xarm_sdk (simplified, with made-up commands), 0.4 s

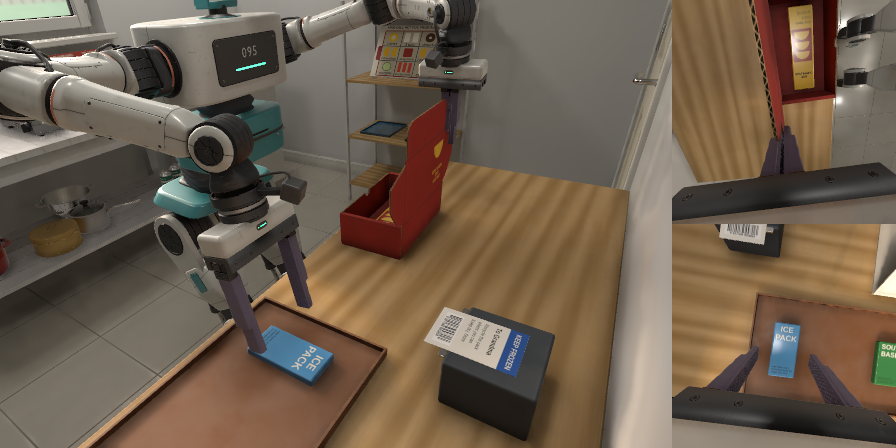R 544 -424 73, 21 0 -98, -2 -100 0, 92. L 579 149 173, -1 14 -99, -100 -4 0, 2. Base. Camera 867 -748 480, -49 72 -50, 84 54 -5
right.set_servo_cartesian([543.8, -424.5, 72.6, 180.0, -12.1, -0.9])
right.set_gripper_position(613)
left.set_servo_cartesian([579.5, 148.9, 172.9, 179.7, 8.1, -87.9])
left.set_gripper_position(12)
base.move(0.0, 0.0, 0.0)

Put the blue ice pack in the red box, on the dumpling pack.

right.set_servo_cartesian([545.6, -424.1, 61.3, 179.8, -12.1, -0.6])
left.set_servo_cartesian([579.4, 148.9, 172.8, 179.7, 8.1, -88.0])
left.set_gripper_position(0)
